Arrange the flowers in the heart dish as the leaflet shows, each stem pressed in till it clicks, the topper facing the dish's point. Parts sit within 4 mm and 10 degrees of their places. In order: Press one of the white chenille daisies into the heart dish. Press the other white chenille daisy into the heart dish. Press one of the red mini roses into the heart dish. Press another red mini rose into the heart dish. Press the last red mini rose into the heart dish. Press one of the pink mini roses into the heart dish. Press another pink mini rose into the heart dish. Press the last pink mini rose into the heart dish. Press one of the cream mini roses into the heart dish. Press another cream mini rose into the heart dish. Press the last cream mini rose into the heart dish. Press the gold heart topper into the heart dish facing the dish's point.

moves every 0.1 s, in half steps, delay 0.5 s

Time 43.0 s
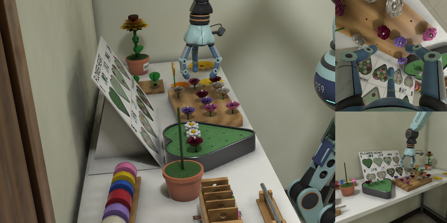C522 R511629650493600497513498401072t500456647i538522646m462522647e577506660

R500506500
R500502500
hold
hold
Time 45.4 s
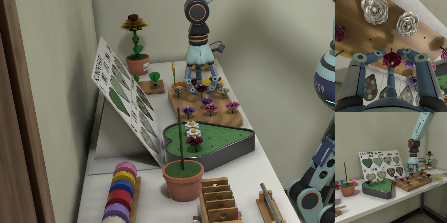C522 R512645658500600500507500400028t500478646i520511646m481510646e566515661

R478494400500470500500t500496502i503502502m495503502
R480500398500470500500i503502502m495503502
R478500396498468500500t500497501i503502502m496502502
R478502396498472500500t500498501i503501502m497502502
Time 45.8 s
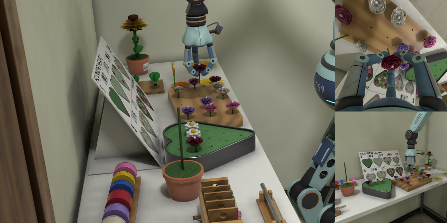C522 R510629650500600500519500402010t500485644i512507643m490506642e574508660

R478506398498476500500t500498501
R482516408498484500500i502501501
R484528424498492500500t500499500m499501500
R490534454
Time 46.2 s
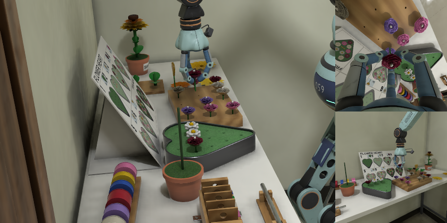C522 R506627628500600501541501409018t500482645i514508645m486508644e573511651

R496532482i501501500
R500522496m499500500
R500512500
R500506502
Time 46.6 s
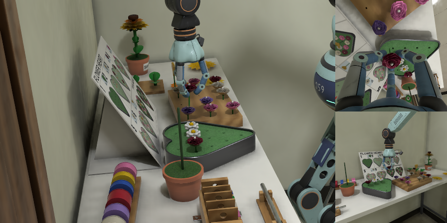C522 R502629609500600500554500416023t500480646i516509646m484510646e568519640

hold
Rt500499500
R500500500
hold
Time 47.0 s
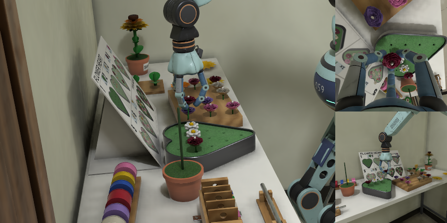C522 R501635602500600500555500417025t500480646i518510646m483510646e565524636

hold
R504504498t500501500i499499500m501499500
R508510496t500502500i498499499m502499500
R506518498
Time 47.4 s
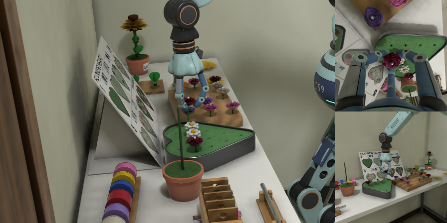C522 R501636602500600500555500417025t500479646i518510646m482510646e565525636

R502524500t500501500m501500500
R500528500i501500500
R500528500t500499500m499501500
R496524502
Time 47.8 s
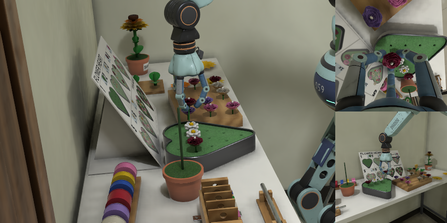C522 R501637602500600500555500417025t500479646i518510646m482510646e565525636

R494520502
R494512502t500498501i502501501m498501501
hold
hold
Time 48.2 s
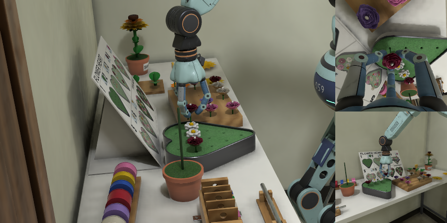C522 R502642602500600500555500417022t500480646i517510646m484509646e564527635

hold
hold
hold
hold
